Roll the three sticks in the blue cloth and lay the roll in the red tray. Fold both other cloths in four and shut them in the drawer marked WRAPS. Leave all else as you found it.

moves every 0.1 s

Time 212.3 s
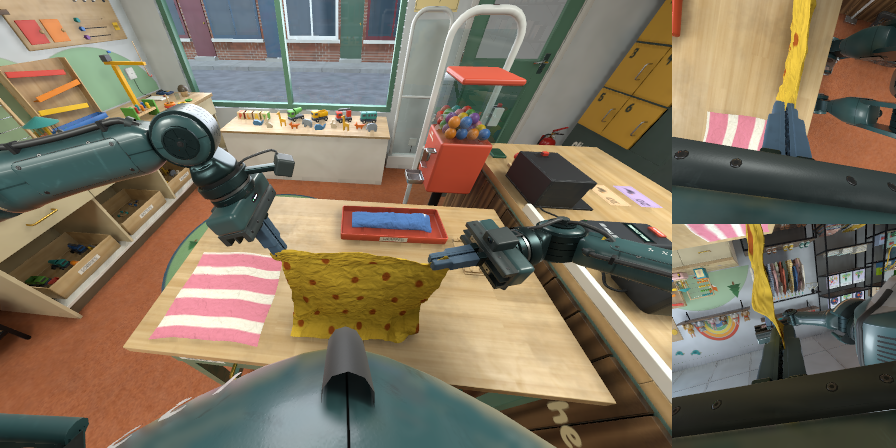C544 R538579308401512488513503401002e630546254 L474579314534594497491500400002e385539290 E502544

R503511513 L500511513
R503511513500501499500 L500511513
R503511514500501498500 L500511514
R503511514 L500511514
R503512514501501498500 L500511514
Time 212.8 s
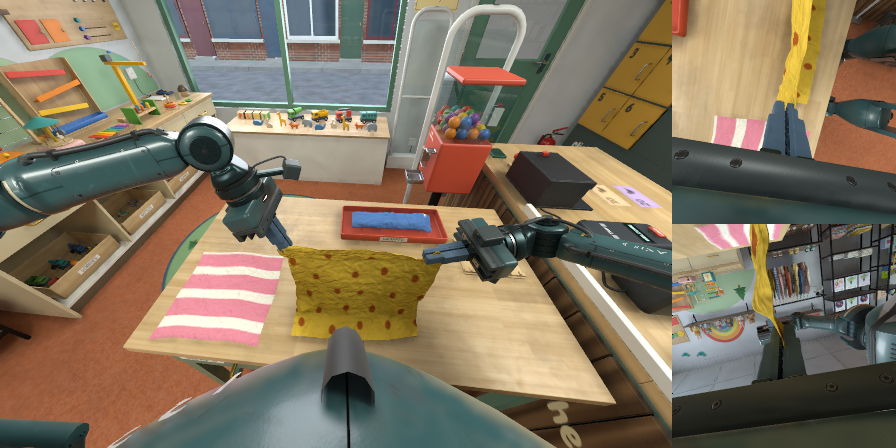C544 R539584315401513489511503401002e628548259 L475584321534594497491500400002e387542292 E502544

R503512514502501497500 L500511515
R503512515503501496500 L500511515
R503512515503501496500 L500512514
R504512515502501496500 L500512515
R503512515502501496500 L500512515
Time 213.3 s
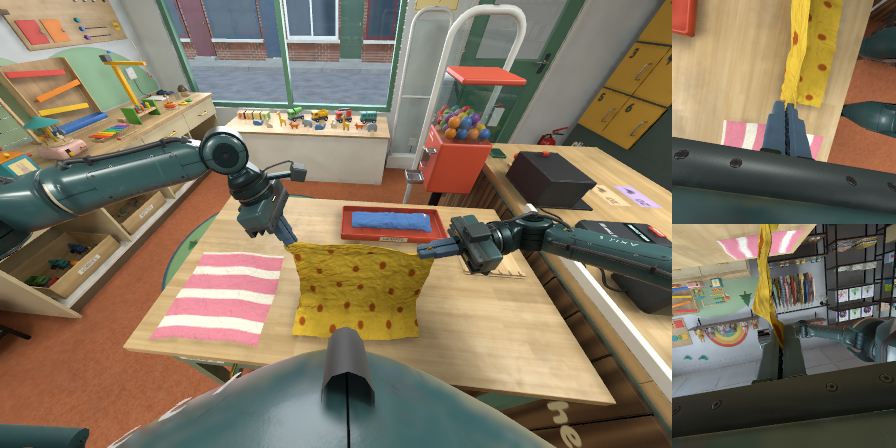C544 R540590323402519491510507401002e625551264 L476590329534594496491500400002e390545294 E502544

R504512515503501496500 L500512515
R504512515503501496500 L499512515e505501504
R504513515502501497500 L499511515
R503513515502501497500 L499511515
R504512515503501496500 L499512515
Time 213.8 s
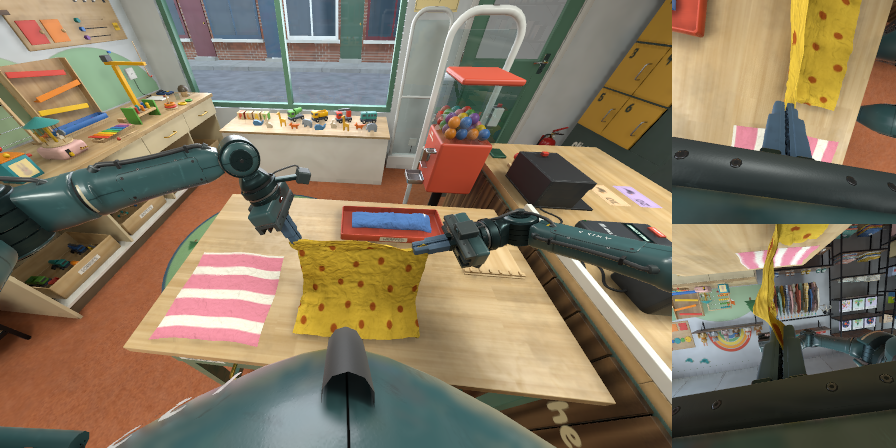C544 R540597330403524494509511401002e622553270 L476597336534594496491499400002e394547297 E502544

R504512515503501496500 L499512515
R504512515502501496500 L499512515
R504512515502501496500 L499512515
R504512515503501496500 L499511515
R505512514503501496500 L499511514
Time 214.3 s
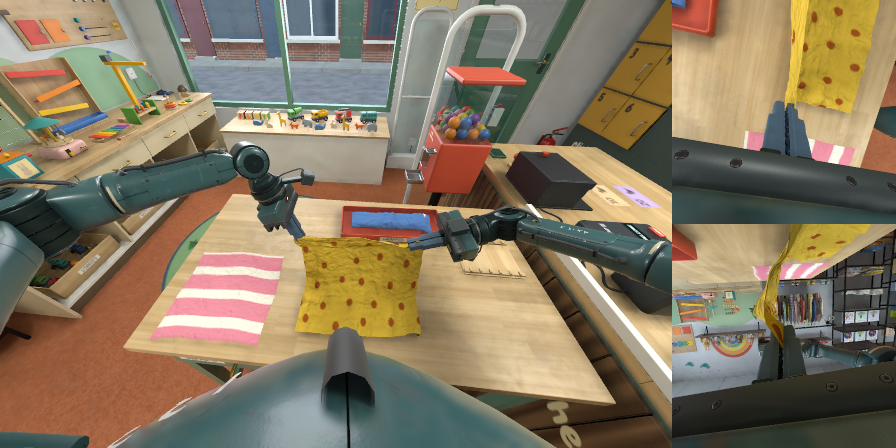C544 R541603338404529496509515402002e618555275 L477603344534594496491499400002e398550300 E502544

R504508509 L499507509
L498503504
R503501501
hold
hold
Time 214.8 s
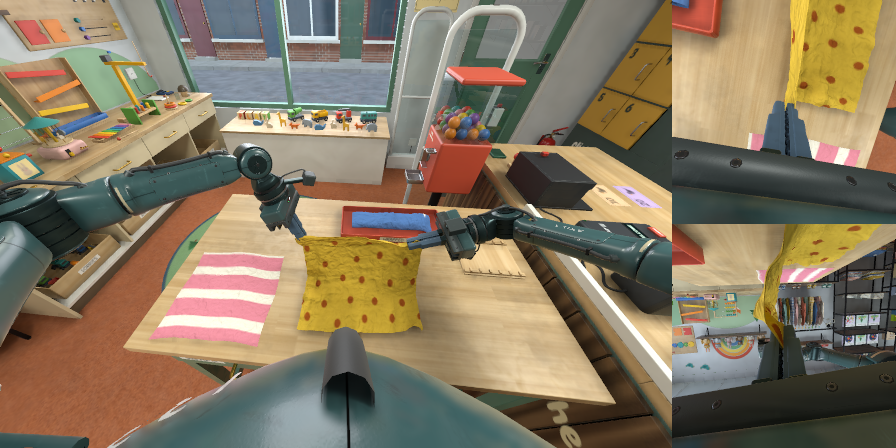C544 R541604339405530496509516402002e617556277 L478604345534594496491499400002e400551301 E502544

hold
hold
R503501497504499498500e503495498 L497501495502499502500
R502502493507498497500 L498502490504498503500
R502503491508497497500 L498502488505498503500
R501503491508496497500 L498502488505498502500
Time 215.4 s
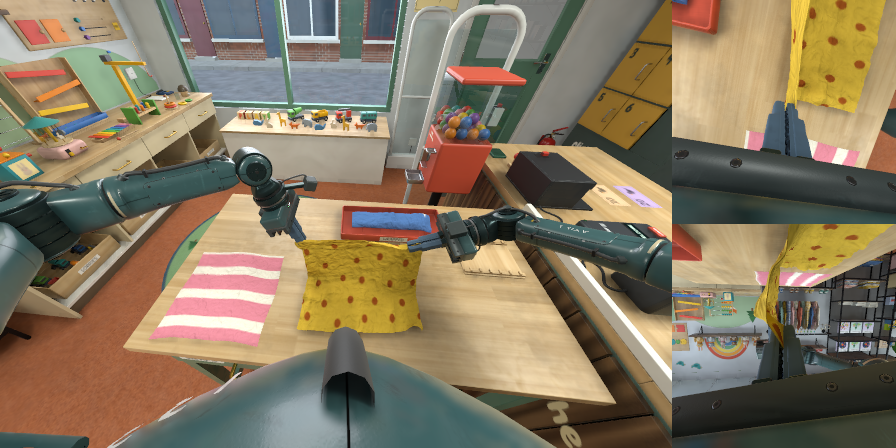C544 R541604337405532496512524404002e618555276 L478604342532595501493504400002e397550299 E502544

R501503491509496497500 L498503488505498502500
R501503492509497497500 L498503487505498503500
R501503491509497497500 L499503487505498503500
R501503491509496498500 L499503487505498502500e494496496
R501505490510495498500 L499505487505499501500
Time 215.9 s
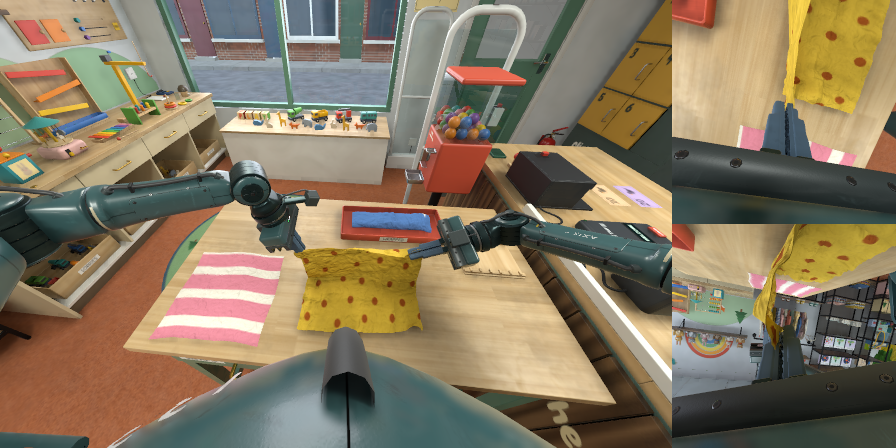C544 R541606332407537495520538410002e620554272 L478606336528595512496513401002e394549297 E502544

R500507489510495497500 L499507488506499501500
R501508489511495497500 L499509488506499501500
R501509489511494497500 L498510487506500501500
R500509489511494498500 L499509487506500501500
R500509489511494498500 L499508488507500501500
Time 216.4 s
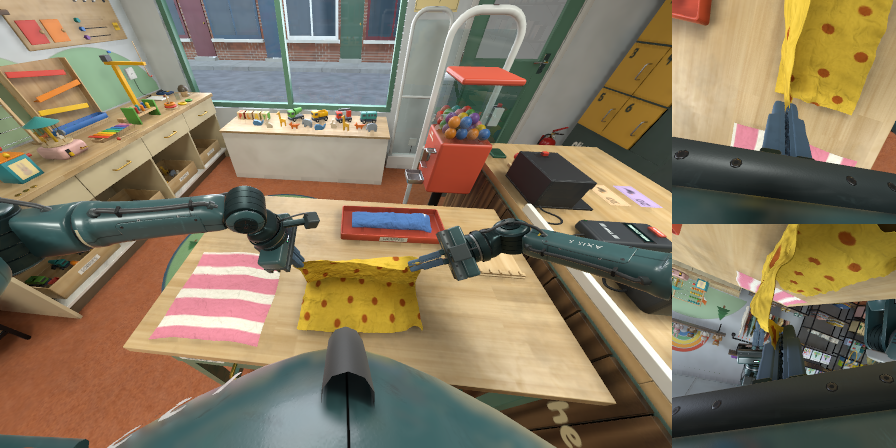C544 R541610326409541493530553421002e622555269 L477610329527594523496525403002e391551294 E502544

R501508489511494498500 L499509487507500501500
R500508489511494497500 L499509488506500501500
R500509489511494497500 L499509488506500501500
R500509489511494498500 L499509488506500501500
R500509489510494498500 L499509489506500501500
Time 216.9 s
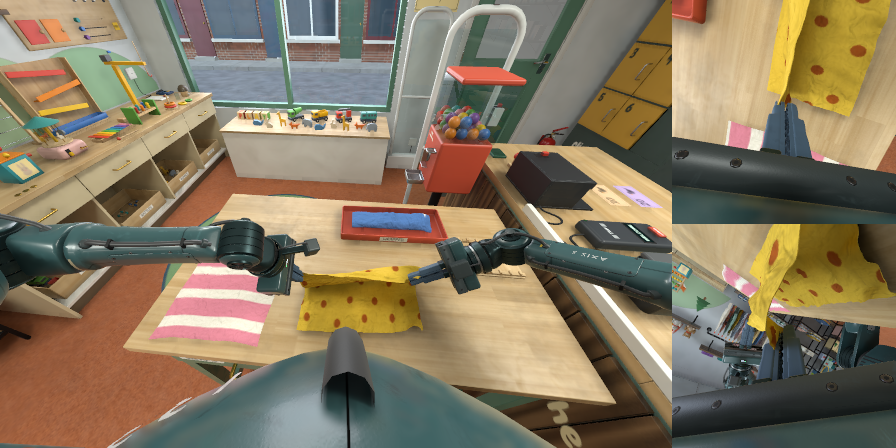C544 R540615320412546492540566437002e623555266 L477615323526590534496536407002e389555292 E502544

R500510490509494498500 L499510489506499501500
R500511491509494498500 L499511490506499500500
R500510491509494499500 L499511490507500500500
R500510491508494499500 L499511490507500501500
R500511491508494498500 L500510490506500501500
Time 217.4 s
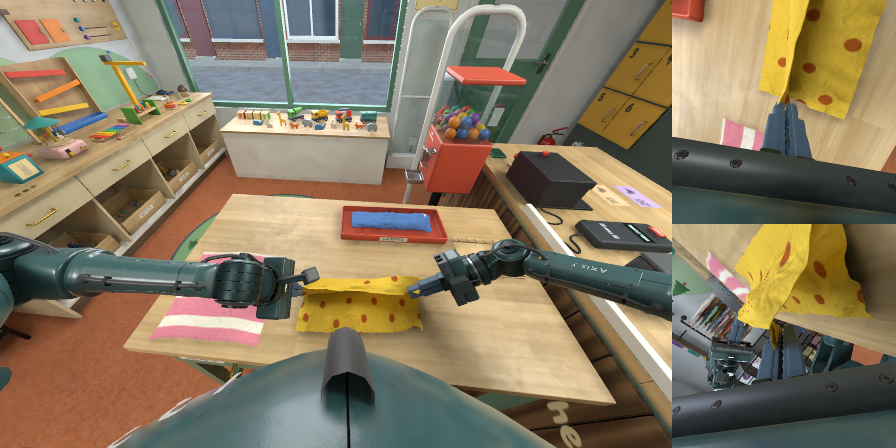C544 R540620315414550491548574454002e624557265 L477620318525586545497547412002e389561289 E502544

R500511491509494498500 L500511490506500501500
R500510491509494498500 L499511490506500501500
R500510491508494498500 L499511490506500500500
R500510491508495499500 L499510491506499500500
R500511491508495499500 L500510490506499501500e503511498
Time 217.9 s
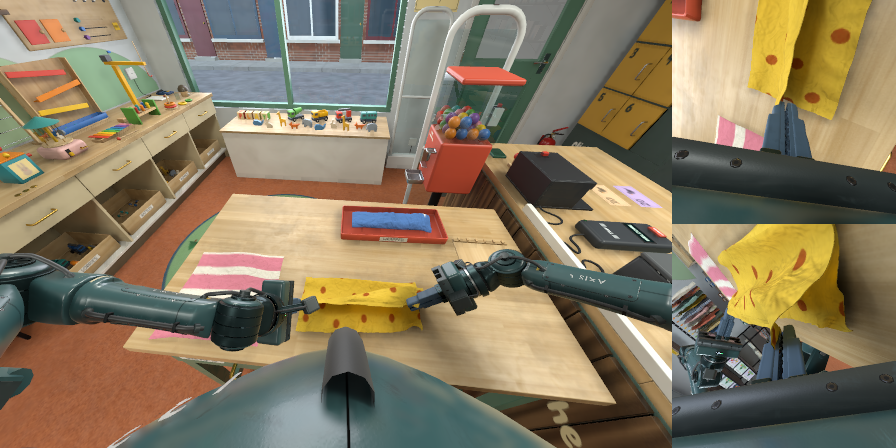C544 R540626310416554490554579472002e624558263 L476626312524580555497557418002e389568286 E502544

R500510491508494499500 L500510490506500501500
R500510491509493499500 L500511490506500500500
R500510491509493499500 L499511490506500500500
R500510491508494499500 L499510491506500500500
R500509491508494499500 L500511491505500500500
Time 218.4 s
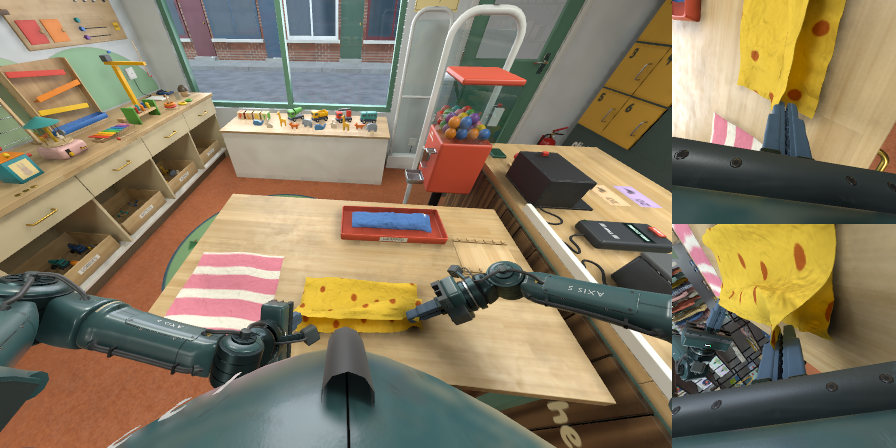C544 R540632306419557489558581491002e624560261 L476632307523574563497566425002e391574283 E502544

R500509491509493499500 L500511491505500500500
R500509492508493500500e500500500 L499510491505500500500
R499506495505496500500 L500506494
L500502498
R500500500
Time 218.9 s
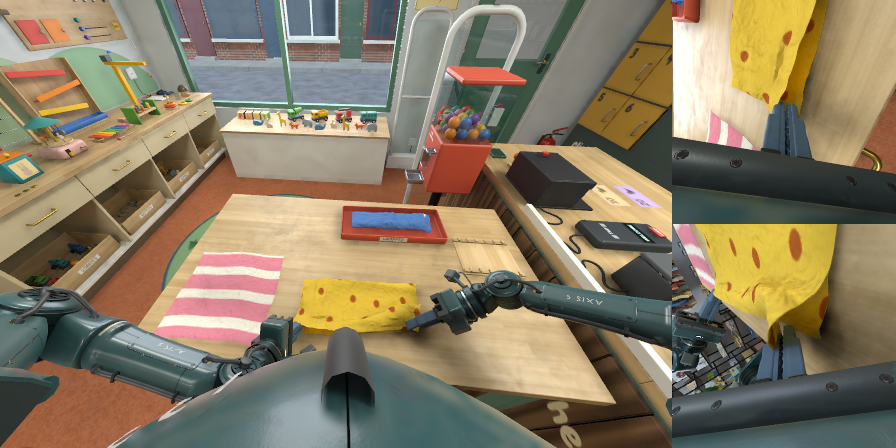C544 R540635302420559489559581505002e624560261 L476636304523570568497570429002e392579281 E502544

hold
hold
hold
R504500498 L500500497
R508501496 L500501495
R510501495 L500501494
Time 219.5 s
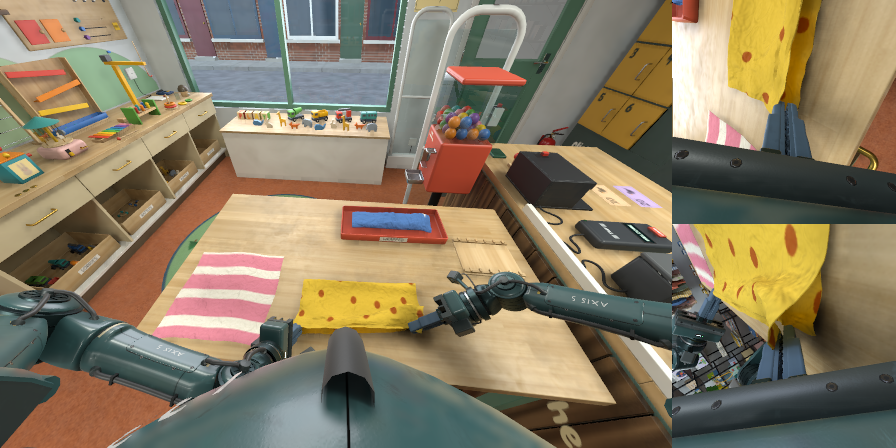C544 R542635301420559489558581505002e625560260 L476636303523570568497570429002e392579280 E502544

R510501496 L499501495
R508501498 L498501497
R505501499
hold
hold
R504501501500501499510 L497501500500499501507
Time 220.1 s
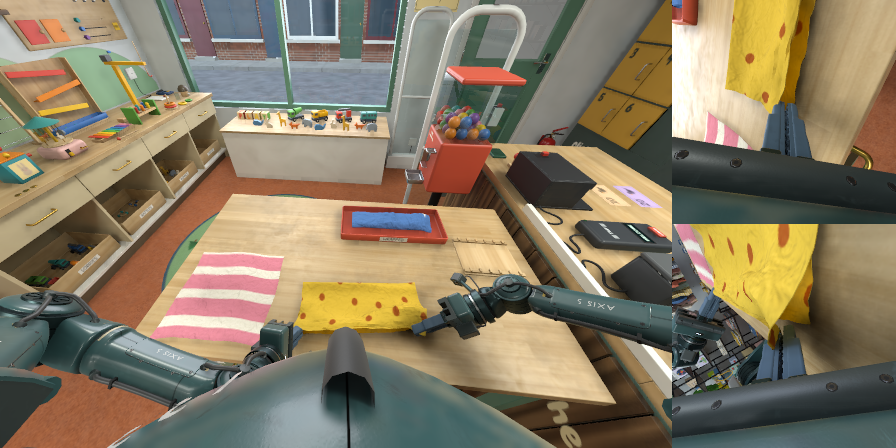C544 R543635300419558488558581505002e626559258 L477636301524569568497570429002e392580280 E502544

R503501501500501499515 L497501500501499501515
L500500500
R499500500500500500507 L501500500500500500500
R503499500 L500498497
R508498500 L499496493
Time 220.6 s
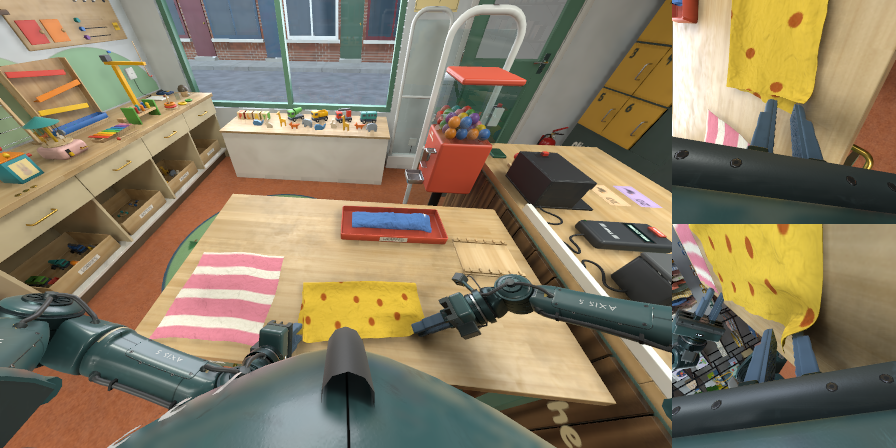C544 R544635300420559489558581504018e626559258 L476636301523569568497571429017e392580279 E502544

R511498499 L498496491
R511498499 L498496492500500500503
R511498499 L498496492
R511496500500500500505 L497496492500500500504e499499500
R511491500 L498495493
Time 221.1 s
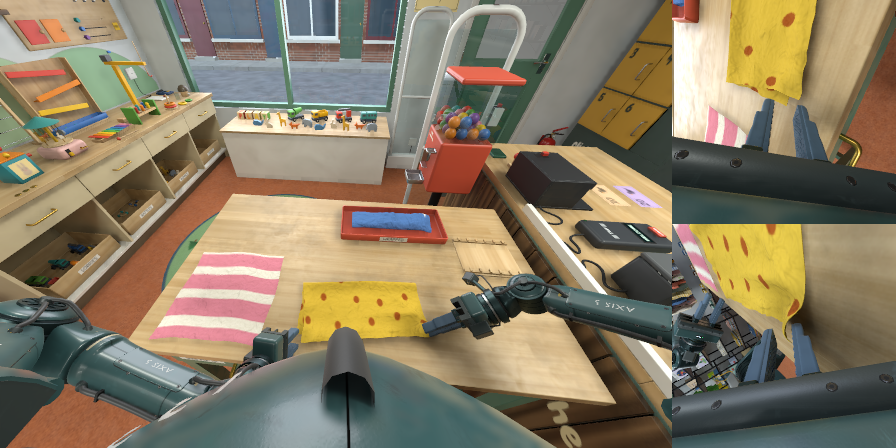C544 R550634300420559489559581504023e628557255 L475633296523569568497570429023e391580278 E502544

R510486500 L499495497
R506489500
hold
hold
hold
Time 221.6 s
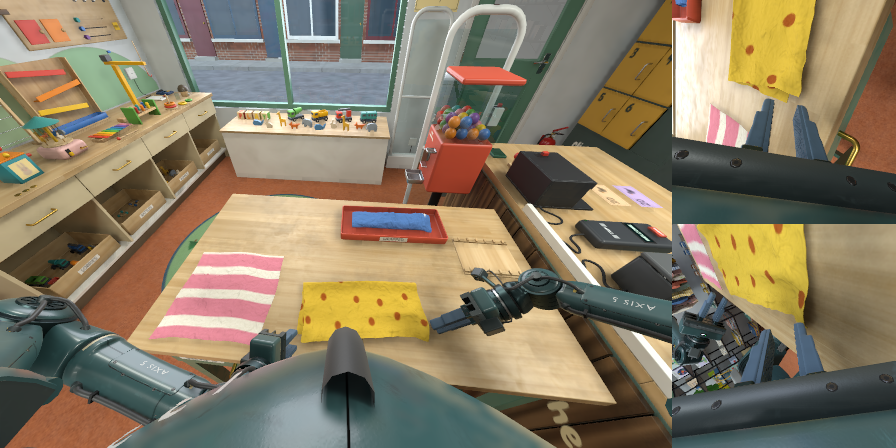C544 R553630300420559489559581505023e629555252 L475632296523569568497571429023e391580278 E502544

R500494507500501496507 L504493504498507504508
R500488514500501491508 L509486507496513507500
R500485518500502489500 L510482508495516509500
R500486517500502489500 L510483508495516509500
R500486517501502490500 L510483508495516508500
